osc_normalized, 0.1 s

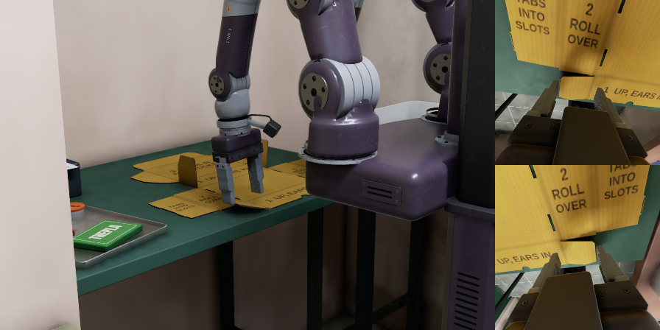R 334 -148 37, -9 6 -99, 0 -100 -6, 70. L 332 144 36, -9 -6 -99, 1 -100 6, 70. Base. Camera -617 1068 443, 69 -68 -26, -71 -71 -1

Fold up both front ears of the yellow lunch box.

[0.000, -0.029, -0.021, 0.088, 0.001, -0.002, -0.05, -0.002, 0.034, -0.023, -0.092, -0.010, 0.000, -0.07, 0.000, 0.000, 0.000]
